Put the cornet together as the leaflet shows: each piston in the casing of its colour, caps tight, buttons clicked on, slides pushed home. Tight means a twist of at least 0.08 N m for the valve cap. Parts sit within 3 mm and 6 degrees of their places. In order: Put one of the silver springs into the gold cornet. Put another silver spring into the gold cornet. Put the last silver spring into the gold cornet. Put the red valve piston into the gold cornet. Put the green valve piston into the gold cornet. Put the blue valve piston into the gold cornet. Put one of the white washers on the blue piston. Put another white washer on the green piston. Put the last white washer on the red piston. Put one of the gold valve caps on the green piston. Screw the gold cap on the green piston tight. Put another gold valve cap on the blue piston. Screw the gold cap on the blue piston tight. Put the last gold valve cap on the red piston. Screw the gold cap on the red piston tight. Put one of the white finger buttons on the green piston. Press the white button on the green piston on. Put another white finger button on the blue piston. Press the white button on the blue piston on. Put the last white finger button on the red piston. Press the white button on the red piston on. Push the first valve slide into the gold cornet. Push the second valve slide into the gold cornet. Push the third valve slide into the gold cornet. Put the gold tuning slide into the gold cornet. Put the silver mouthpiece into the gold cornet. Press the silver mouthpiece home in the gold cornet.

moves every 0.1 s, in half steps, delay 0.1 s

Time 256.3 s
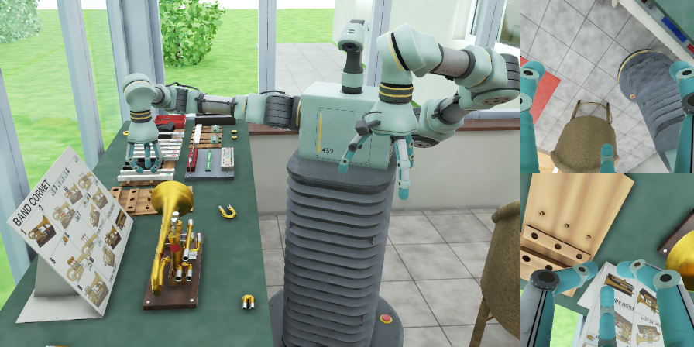C524 R411637562500600500506500400026t500479647i518511647m482511646e429601624 L561589452500600500406500534142t500582647i571459647m429459647e622550483

R374562543502576501500
R363566523502568501500
R356570506500562503500
R359568496500558503500
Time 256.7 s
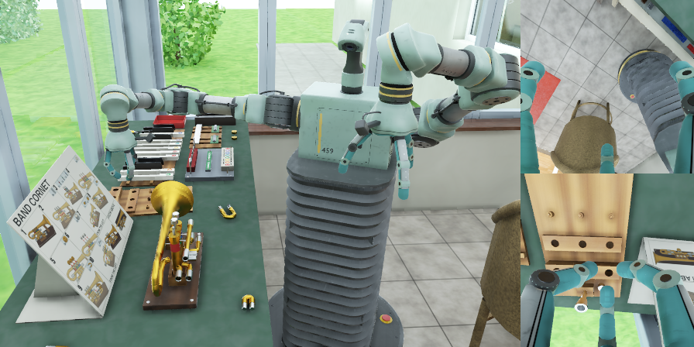C524 R390647569501600500463501407026t500479647i518511647m481511646e429603627 L561589452500600500406500534142t500582647i571459647m429459647e622550483

R368566493500554503500
R395558492500544503500e479482399 Le496504499
R427554495499528504500
R460538497499514504500
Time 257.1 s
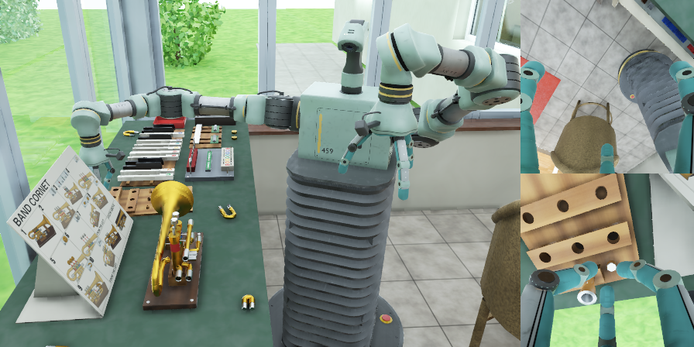C524 R369659568502600501437502422026t500479647i518511647m481511646e425600612 L561589452500600500406500534142t500582647i571459647m429459647e622550483

R483520498
R496506499
hold
hold
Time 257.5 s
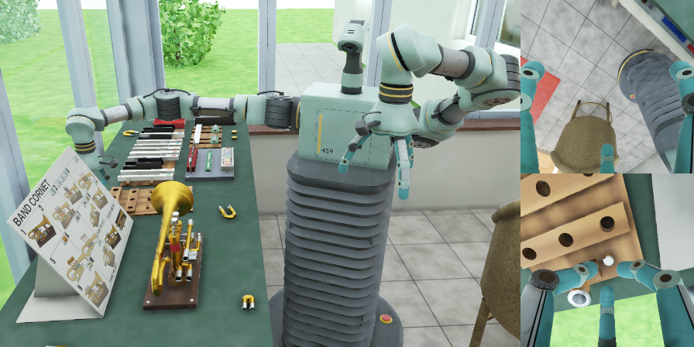C524 R365663568500600500434500425026t500479647i518511647m481511646e424600606 L561589452500600500406500534142t500582647i571459647m429459647e622550483

hold
hold
hold
R506496500
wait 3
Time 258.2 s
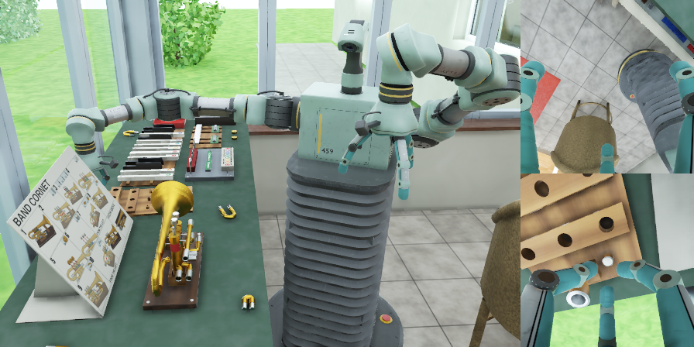C524 R365664567500600500434500425026t500479647i518511647m481511646e424600607 L561589452500600500406500534142t500582647i571459647m429459647e622550483

R503508500500496500500
R503522500498492499500
R503534500498488499500
R502538501500486500500t500505500i496498500m503498500
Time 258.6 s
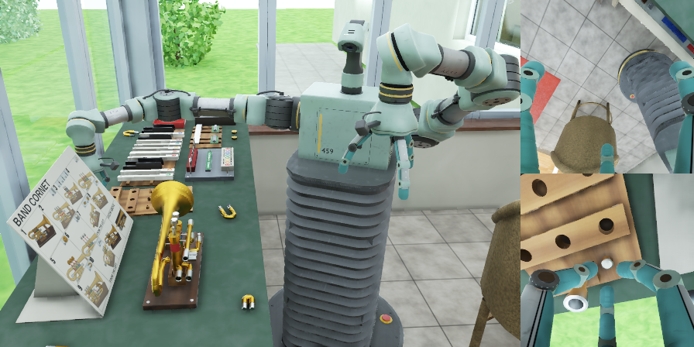C524 R365666567500600500436500423026t500479647i518511647m481511646e424600606 L561589452500600500406500534142t500582647i571459647m429459647e622550483

R504536501
R504532501t500506500i496497500m504498500
R504520501t500506500i495497500m504498500
Rt500506500m504498500
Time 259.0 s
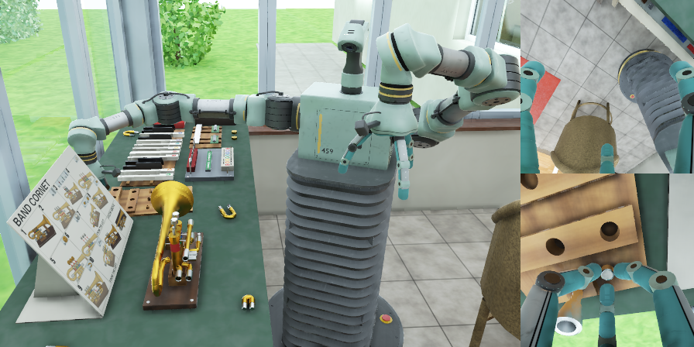C524 R365672567500600500440501420017t500484647i515508647m485509646e424602605 L561589452500600500406500534142t500582647i571459647m429459647e622550483

Rt500506500i495497500m504498500
Rt500503498i497498498m503498498
Rt500505496i492495495m507496496
hold
